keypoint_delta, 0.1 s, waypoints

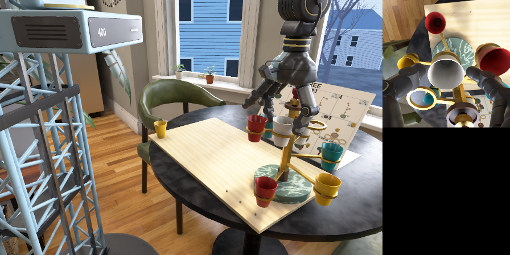R 241 248 593, 0 100 0, -44 0 90, 66, tips 0 -46 176, 30 122 159, 0 44 178, -30 122 159. Base. Camera 513, 0 41 91, 100 1 0

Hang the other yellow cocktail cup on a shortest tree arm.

R497480503502501496498501504t500499500i500503497m500500500r500503497 B500499500
